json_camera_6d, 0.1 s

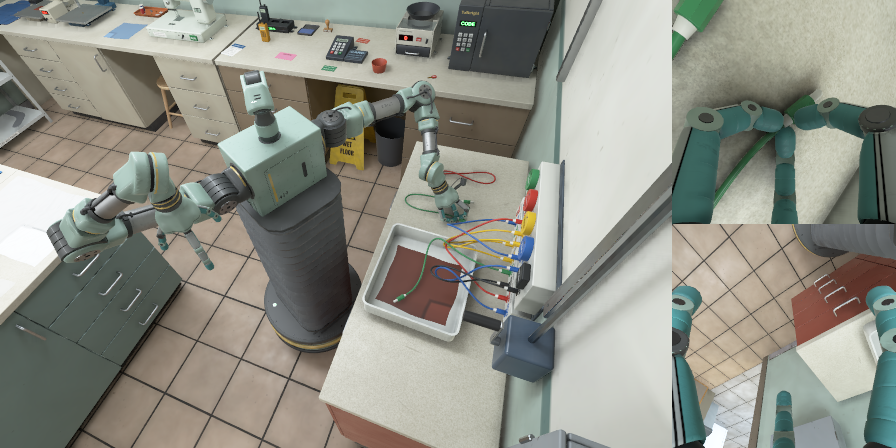R -342 45 873, 8 60 79, 99 -11 -2, 142, tips 0 -82 147, 71 41 147, -71 41 147. L 477 -22 1389, 56 71 43, 64 -4 -77, 9, tips 0 18 132, 9 -4 134, -9 -4 134. Base. Camera 1132, -8 -60 -79
{"right": {"position": [-0.342, 0.045, 0.873], "rotation": [-0.076, -0.789, 0.610, 0.993, -0.112, -0.021], "gripper": 0.142, "thumb": [0.000, -0.082, 0.147], "index": [0.071, 0.041, 0.147], "middle": [-0.071, 0.041, 0.147]}, "left": {"position": [0.477, -0.022, 1.389], "rotation": [0.532, -0.699, 0.477, 0.639, -0.038, -0.769], "gripper": 0.009, "thumb": [0.000, 0.018, 0.132], "index": [0.009, -0.004, 0.134], "middle": [-0.009, -0.004, 0.134]}, "base": [0.000, 0.000, 0.000]}

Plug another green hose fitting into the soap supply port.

{"right": {"position": [-0.341, 0.045, 0.873], "rotation": [-0.076, -0.788, 0.610, 0.994, -0.112, -0.020], "gripper": 0.142, "thumb": [0.000, -0.082, 0.147], "index": [0.071, 0.041, 0.147], "middle": [-0.071, 0.041, 0.147]}, "left": {"position": [0.477, -0.020, 1.391], "rotation": [0.532, -0.699, 0.478, 0.641, -0.036, -0.767], "gripper": 0.000, "thumb": [0.000, 0.016, 0.132], "index": [0.005, -0.003, 0.131], "middle": [-0.005, -0.003, 0.131]}, "base": [0.000, 0.000, 0.000]}
